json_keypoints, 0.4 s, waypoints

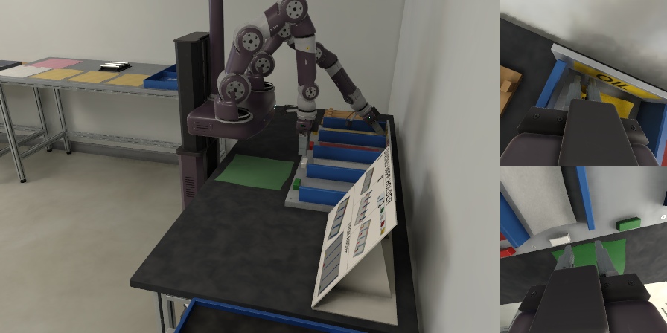R 297 -90 956, -1 0 -100, -5 -100 0, 42. L 582 382 880, 64 15 -76, 23 -97 0, 15. Base. Camera 465 -1498 1567, -23 87 -44, 97 26 0
{"right": {"points": [297.4, -89.8, 1076.4, 298.3, -58.9, 956.3, 295.0, -121.2, 956.5]}, "left": {"points": [505.4, 364.3, 970.2, 586.0, 365.2, 879.7, 578.1, 398.9, 879.5]}, "base": [0.0, 0.0, 0.000]}

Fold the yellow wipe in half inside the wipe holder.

{"right": {"points": [297.6, -89.5, 1076.4, 298.5, -58.7, 956.3, 295.1, -121.0, 956.5]}, "left": {"points": [503.5, 363.5, 982.7, 583.5, 357.0, 890.2, 572.4, 405.2, 890.3]}, "base": [0.0, -0.1, 0.000]}
